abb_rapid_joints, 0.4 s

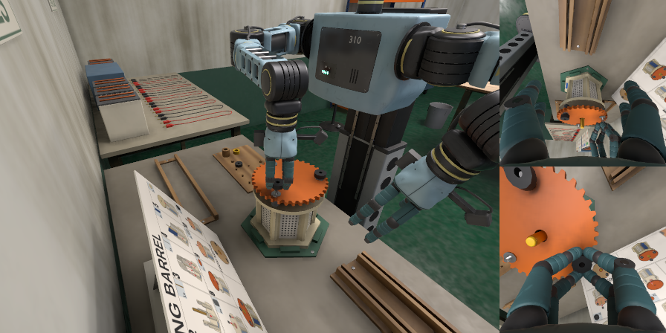R joints 89 -13 -92 65 -90 87 -159, 424 146 204, 0 0 -100, 55 84 0, 0, tips 19 -8 130, 19 8 130, -19 8 130, -19 -7 130. L joints 84 109 -91 130 -71 71 27, 319 330 215, 7 -42 -91, 98 17 0, 112, tips 19 66 131, 19 -66 131, -19 -66 131, -19 66 131. Torso joints 736. Base. Camera 704 511 538, -42 -73 -54, -86 50 -1
T_ROB_R: MoveAbsJ [88.8,-12.7,-92.2,65.4,-90.5,87.4,-158.6], vmax, fine, tool0;
T_ROB_R: g_MoveTo 0.2;
T_ROB_R: Set_thumb [19.0,-8.0,130.3];
T_ROB_R: Set_index [18.6,8.4,130.2];
T_ROB_R: Set_middle [-18.6,7.7,130.3];
T_ROB_R: Set_ring [-18.6,-7.1,130.0];
T_ROB_L: MoveAbsJ [84.4,108.8,-91.2,130.3,-70.6,71.4,26.7], vmax, fine, tool0;
T_ROB_L: g_MoveTo 111.7;
T_ROB_L: Set_thumb [18.7,66.3,131.1];
T_ROB_L: Set_index [18.6,-66.1,130.9];
T_ROB_L: Set_middle [-18.6,-66.2,131.3];
T_ROB_L: Set_ring [-18.6,66.4,131.0];
Set_torso [736.2];
Set_base [0.0,0.0,0.0];

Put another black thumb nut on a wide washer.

T_ROB_R: MoveAbsJ [87.8,-11.6,-92.8,66.5,-91.3,85.6,-158.5], vmax, fine, tool0;
T_ROB_R: g_MoveTo 0.0;
T_ROB_R: Set_thumb [19.0,-6.9,130.3];
T_ROB_R: Set_index [18.6,7.3,130.2];
T_ROB_R: Set_middle [-18.6,5.2,129.3];
T_ROB_R: Set_ring [-18.6,-5.7,129.5];
T_ROB_L: Set_thumb [18.7,65.7,131.0];
T_ROB_L: Set_index [18.6,-66.2,130.9];
T_ROB_L: Set_middle [-18.6,-66.3,131.5];
T_ROB_L: Set_ring [-18.6,66.3,131.1];
Set_base [0.0,-0.1,0.0];
